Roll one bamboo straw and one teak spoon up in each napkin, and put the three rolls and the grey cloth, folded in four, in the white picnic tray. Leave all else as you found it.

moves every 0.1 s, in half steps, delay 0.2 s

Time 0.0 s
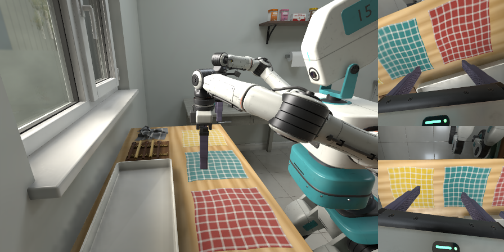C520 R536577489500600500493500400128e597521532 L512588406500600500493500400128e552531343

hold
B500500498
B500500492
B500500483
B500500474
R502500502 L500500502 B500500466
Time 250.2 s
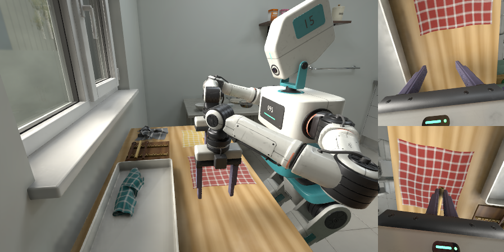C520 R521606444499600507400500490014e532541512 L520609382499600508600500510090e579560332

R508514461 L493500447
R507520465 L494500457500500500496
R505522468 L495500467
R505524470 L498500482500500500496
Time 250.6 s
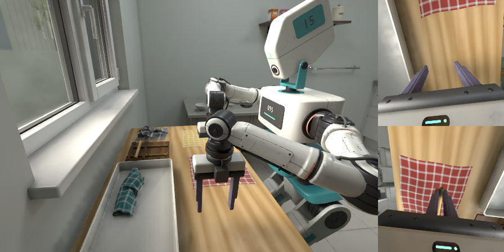C520 R524609432500600507400500490014e534543501 L517608366499599510600500509082e584561329

R507524472
R504518478 L500500500500500500496
R503514484
R501508492 L500500500500500500496
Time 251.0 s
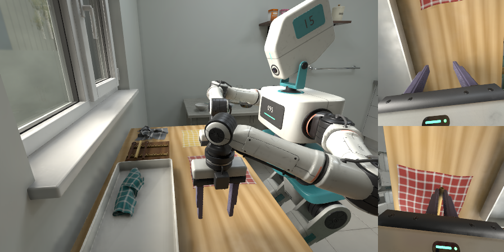C520 R526614425500600507400500490014e535546495 L517608362499599510600500509074e585561329

hold
L500500500500500500496
hold
L500500500500500500496
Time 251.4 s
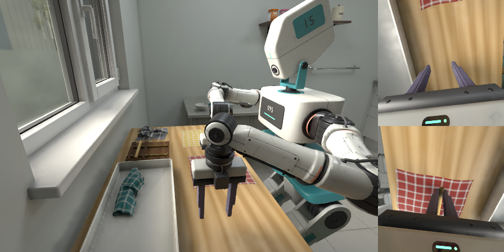C520 R526616423499600507400500490014e535547493 L517608362499599510600500509066e585561329

R500504500
R500508500 L500500500500500500496
R500512500
R500512500 L500500500500500500496
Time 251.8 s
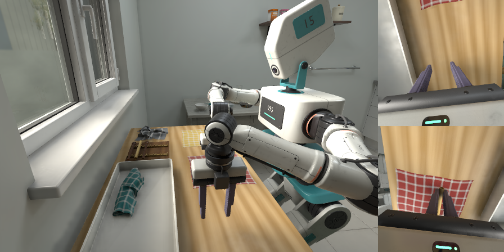C520 R526616423499600507400500490014e535547493 L517608362499599510600500509058e585561329

R500510500
R500510500 L500500500500500500496
R500510500
R498508500 L500500500500500500496
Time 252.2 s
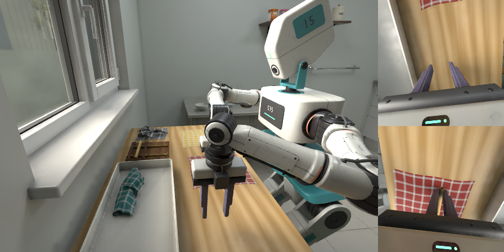C520 R526619423499600507401500490014e535548493 L517608362499599510600500509050e585561329

R498506500
R500506500 L500500500500500500496
hold
L500500500500500500496
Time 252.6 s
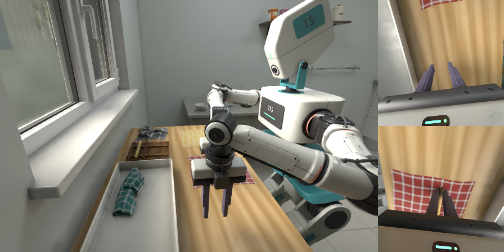C520 R526620423499600507400500490014e535549493 L517608362499599510600500509042e585561329

hold
hold
R500500500500500500510
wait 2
L500500500500500500497
hold
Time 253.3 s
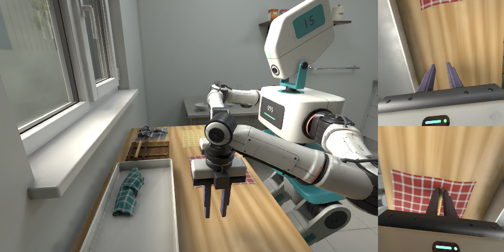C520 R526621423499600507401500490014e535550493 L517608362499599510600500509034e585561329

hold
hold
hold
hold
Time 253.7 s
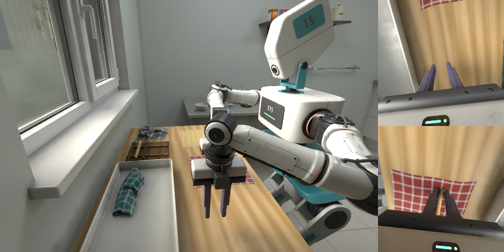C520 R526621423499600507401500490024e535550493 L517608362499599510600500509033e585561329

hold
R500494500
R500486498
R500482498
R500480498
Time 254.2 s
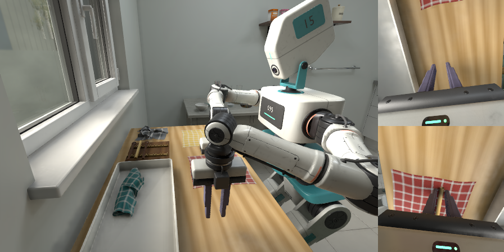C520 R526620423499600507401500490024e535549493 L517608362499599510600500509031e585561329

R500478500
R498476502
R487476511500500502500
R478476520498502504500
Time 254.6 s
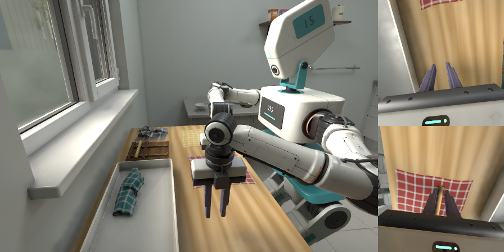C520 R526616422499600507401500490024e536547492 L517608362499599510600500509031e585561329

R471476527
R465478531498500504500
R461484535497500506500
R456490538497500506500
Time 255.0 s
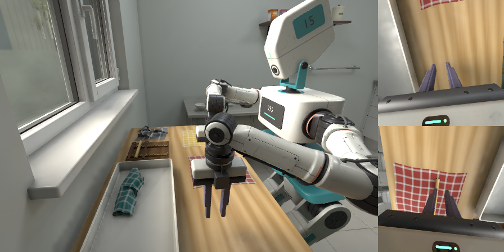C520 R521611426498600506400498491024e535544497 L517608362499599510600500509031e585561329

R450492546497500506500
R443492551497500506500e494490548
R436494558497498508500
R430494562497500510500
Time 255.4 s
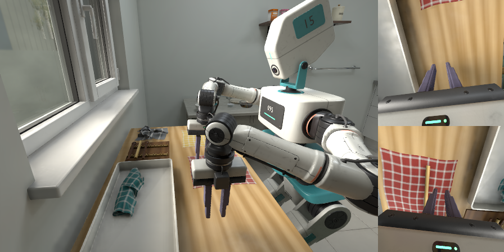C520 R510608436493600503401493491024e533543506 L517608362499599510600500509031e585561329

R426494565497500510500
R422494567499500510500
R420496567497500510500
R420496567497500512500
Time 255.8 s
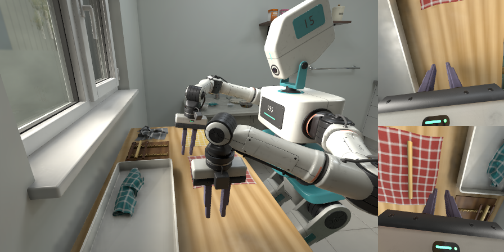C520 R496606449487599501401487490024e532542518 L517608362499599510600500509031e585561329

R422496565499500512500
R424496561499500510500
R427498555497500510500
R431498548497500510500
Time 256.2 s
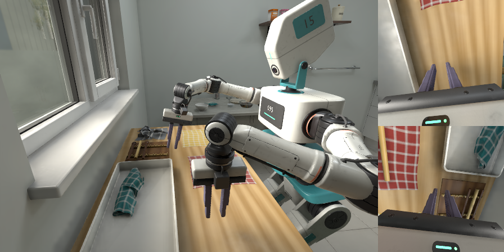C520 R477605465478598499403478491024e532543528 L517608362499599510600500509031e585561329

R438498540499500508500
R445500531499500506500
R452502524499500506500
R456506518499500506500
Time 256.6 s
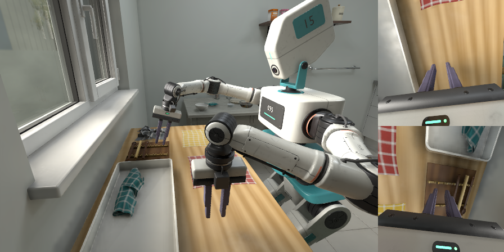C520 R462605475472596497404472491024e532545532 L517608362499599510600500509031e585561329

R459512514499500506500
R461516512499500506500
R465516511
R469518511500500504500
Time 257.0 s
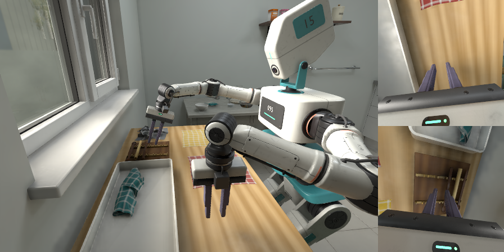C520 R452607479469595496406469491024e531548530 L517608362499599510600500509031e585561329

R473516508500500504500
R479510506502500504500
R490506503
hold
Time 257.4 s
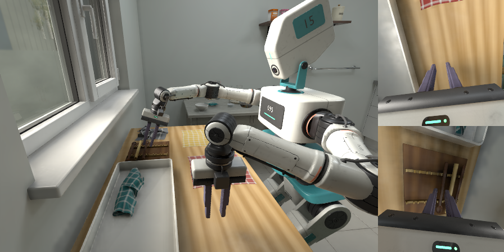C520 R446611481467594496406466491024e530551527 L517608362499599510600500509031e585561329

R500500500
hold
R500500500
R498506500
R496512500
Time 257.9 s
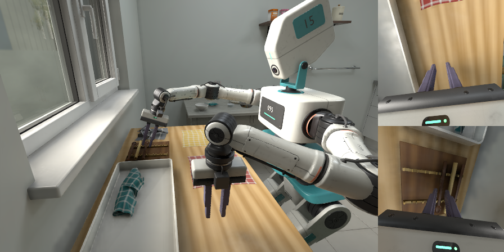C520 R445611482466594497407465491024e530551526 L517608362499599510600500509031e585561329

R494516497
R494518499
R494520499
R494520499
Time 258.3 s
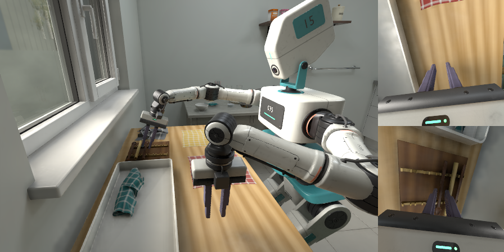C520 R444614481466594497407466491024e530553525 L517608362499599510600500509031e585561329

R494516499
R496510500
R498506500
hold
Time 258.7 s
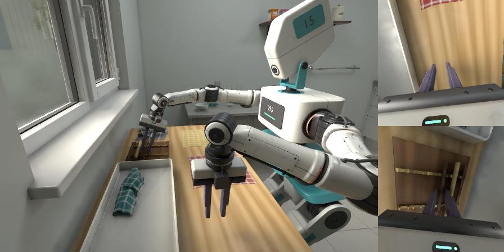C520 R443618481466594497407466491024e529555524 L517608362499599510600500509031e585561329

hold
R500500500500500500497
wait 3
R500500500500500500497
hold
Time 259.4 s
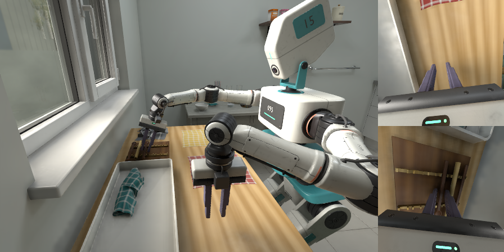C520 R443618481466594497407466491020e529555524 L517608362499599510600500509031e585561329

R500500500500500500497
hold
R500500500500500500497
hold
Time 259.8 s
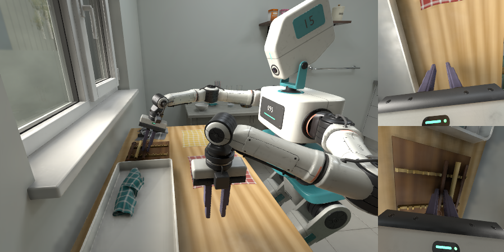C520 R443618481466594497407466491014e529555524 L517608362499599510600500509031e585561329

R500500500500500500497
hold
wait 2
R500490500
R500478500
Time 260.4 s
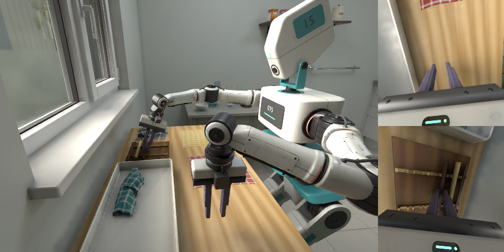C520 R443618481466594497407466491012e529555524 L517608362499599510600500509031e585561329

R502470500
R502468500
R502470500
R506474499
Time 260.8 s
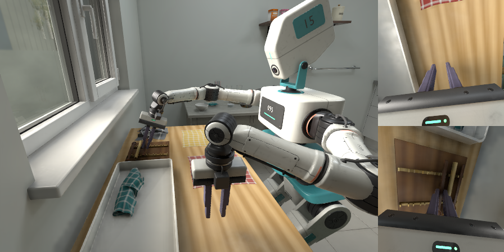C520 R443613482466594497407466491012e529553524 L517608362499599510600500509031e585561329

R516478499500500498500
R530484499500500496500
R551488497501500494500
R569488494501500492500
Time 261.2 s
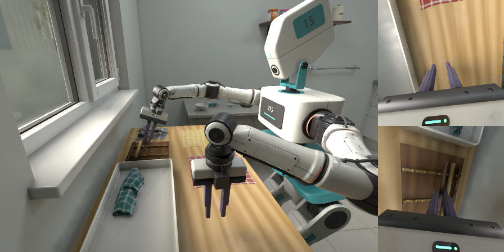C520 R445608481467594497406466491012e530550525 L517608362499599510600500509031e585561329

R581490491501500490500
R587490488499500490500
R588494486499500488500e511480531
R584498484501500488500
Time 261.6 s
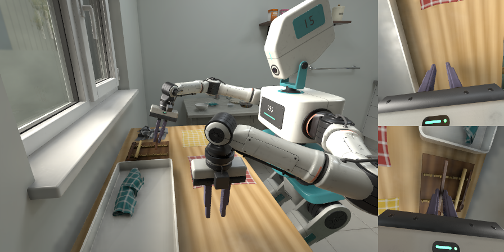C520 R461605480472596497405472490012e532547534 L517608362499599510600500509031e585561329

R580500477501500488500
R577502469501500488500
R578504457501500490500
R581508447501500490500
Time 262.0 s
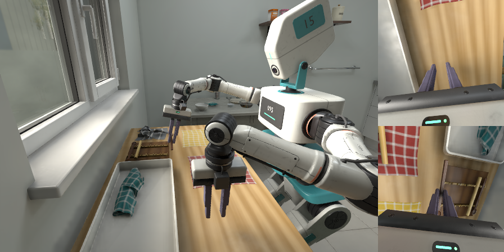C520 R479605475479598498403479491012e534543540 L517608362499599510600500509031e585561329

R582510443501500488500
R578510439501500488500
R572512438501500490500
R566512440501500492500
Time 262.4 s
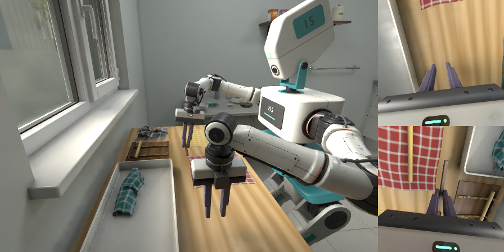C520 R497606464486599499401486490012e533542536 L517608362499599510600500509031e585561329

R555512447501500492500
R542512454
R530516461498500496500
R523518468
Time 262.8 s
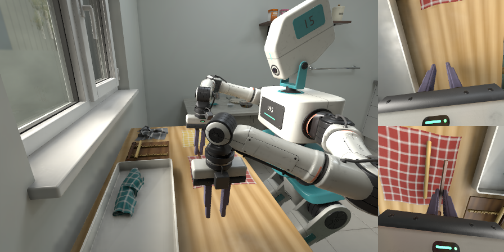C520 R510609451492600500401492491012e532542526 L517608362499599510600500509031e585561329

R517520473498500498500
R516520475500500498500
R512518479500500498500
R508514483
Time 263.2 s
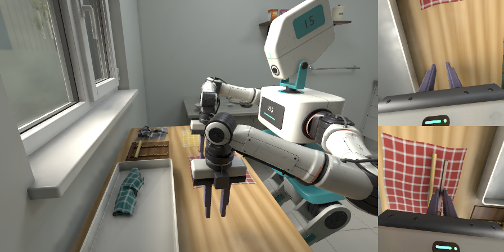C520 R515613444494600499401494491012e531544520 L517608362499599510600500509031e585561329

R503508492
R502502498
hold
hold
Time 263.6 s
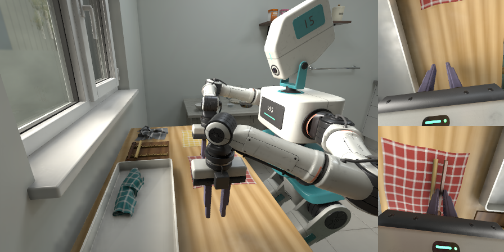C520 R517616441495600499401495491012e531546516 L517608362499599510600500509031e585561329

hold
R500504500500500498500
R500510500
R502512500500500498500
R502512500500500496500
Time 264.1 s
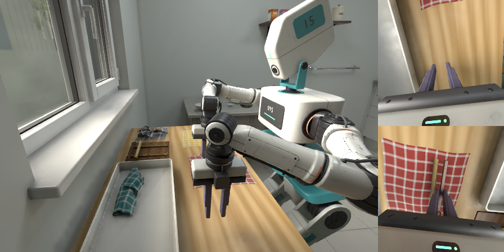C520 R517616441495600499401495491012e531546516 L517608362499599510600500509031e585561329

R500512500
R500512500500500498500
R500510500500500498500
R500510500500500496500
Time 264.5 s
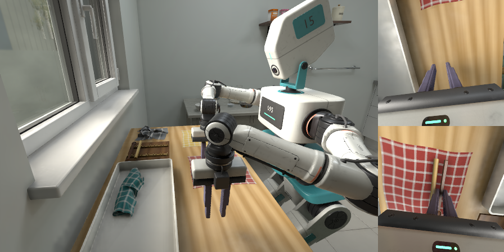C520 R517619441497600499400497491012e530548516 L517608362499599510600500509031e585561329

R500510500
R500506500500500498500
R500502500
hold
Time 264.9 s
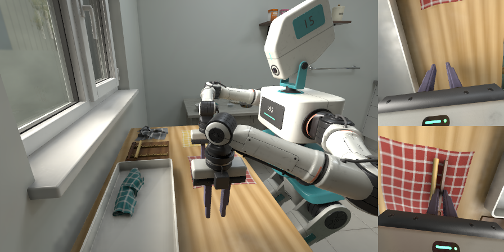C520 R517621441500600500400500491012e530549516 L517608362499599510600500509031e585561329

hold
R500500500500500500506
hold
hold
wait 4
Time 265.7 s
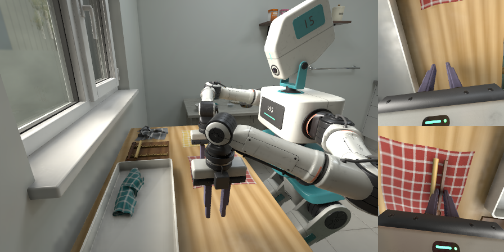C520 R517621441500600500400500491018e530549515 L517608362499599510600500509031e585561329

hold
R500492500 L500500504
R500482500 L499500508e498492502
R500476502e504478498 L499500510
R500476502500500500503e504480500 L499498510
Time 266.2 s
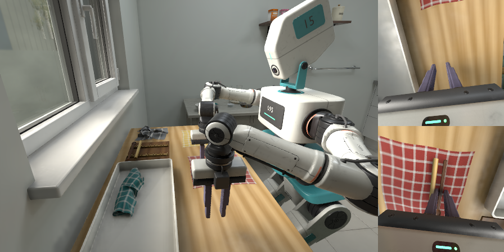C520 R517621441500600500400500491018e530549515 L517608362499599510600500509031e585561329

R495476508 L499500512
R491480515498500500506 L496500518
R486484523 L495502528
R485488529498500500504 L497502538
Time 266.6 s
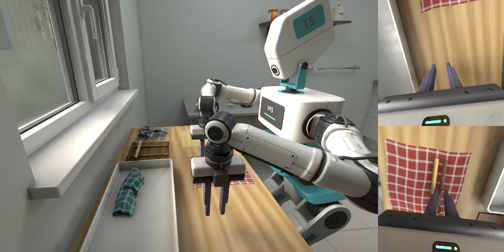C520 R517615442500600500400500491018e531546516 L517608364499599510600500509031e584560329

R485494535498500500500 L495506554
R482500539496500500500 L492508570
R482506541496500500500 L491510579498500500500
R480508544496500500504 L490512587
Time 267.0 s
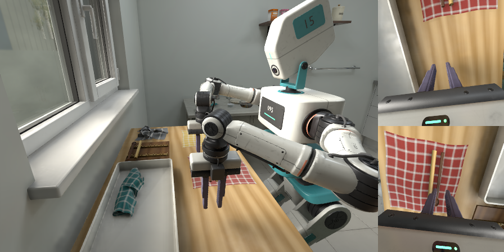C520 R514613448500600498400500491027e531545523 L516609373499599510600500509031e580560331

R480508546496500500500 L490514589
R482508545496500500500 L488514589
R484510541496500500500 L488514583500500500500
R485510537496500500500 L491514575e458496538
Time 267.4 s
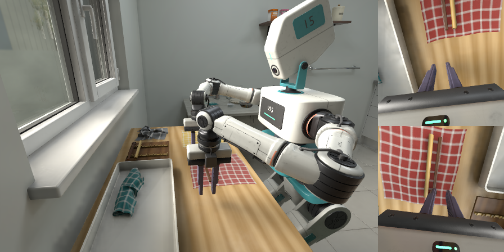C520 R510614457500600495400499491031e532547534 L514611389499600509600500509031e570561338

R490508525 L494512560
R495508516500500500503 L494512546
R497508508500500500500 L495514532
R498510504 L498514520500500500500
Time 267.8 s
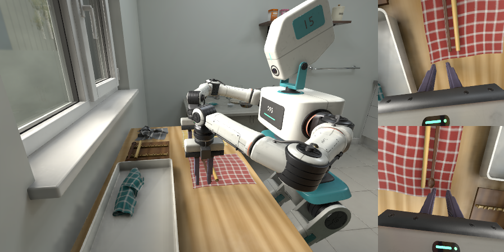C520 R506616466500600491400499491031e533549542 L511615408499600509600500509031e560561346

R500508500 L499512512
R500506498 L499510510
L499506506
hold
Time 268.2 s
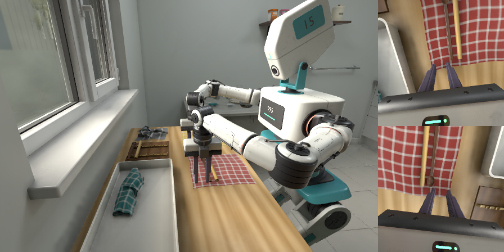C520 R506618467500600491400499491034e533551543 L511617413499600509600500509031e557562349

R500500500
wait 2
R500504500 L500504500
R502508500 L500508500500500500503
R502512500 L502512500
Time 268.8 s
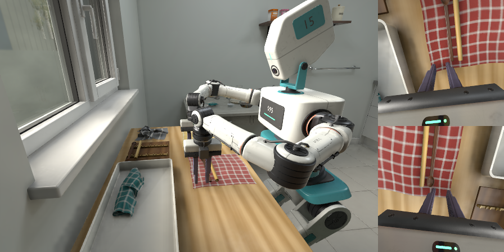C520 R506618467500600491400499491034e533551542 L511618414499600509600500509031e557562350

R502512502 L502512502
R502510502 L500510502
R500508500 L500508500
L500504500
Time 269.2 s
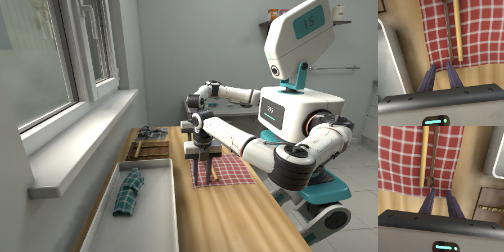C520 R506620467500600491400499491034e533552543 L511620414499600509600500509034e557563350

R500502500
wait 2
R500502500 L500502500
R500504500 L500504500
L500506500
L500508500
R500506500
hold
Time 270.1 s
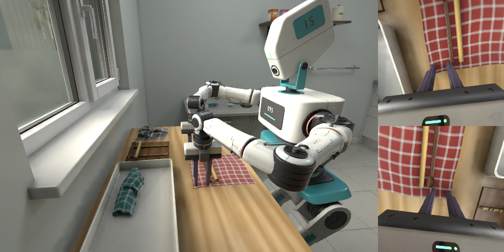C520 R506621467500600491400499491034e533552543 L511622415499600509600500509034e557564350

R500506500500500498496 L500508500500500500496
hold
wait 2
L500506500
hold
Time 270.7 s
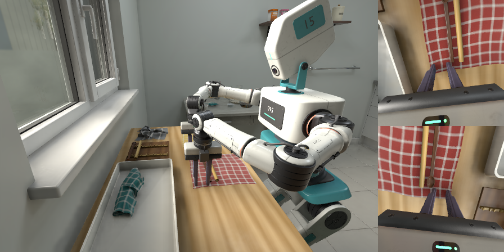C520 R506621467501600491400500491030e533552543 L511622415499600509600500509032e557564350

R500506500500500500496 L500508500500500500496
R502506500
R502504500500500500496 L502508500500500500496
R502506500
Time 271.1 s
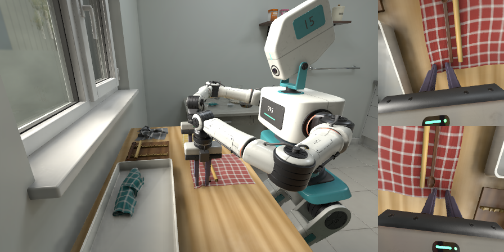C520 R506621467501600491400500491026e533552543 L511622415499600508600500509026e557564350

R502506500500500500496 L502508500500500500496
L504508500
R502506500500500500497 L504508500500500498496
R504506500
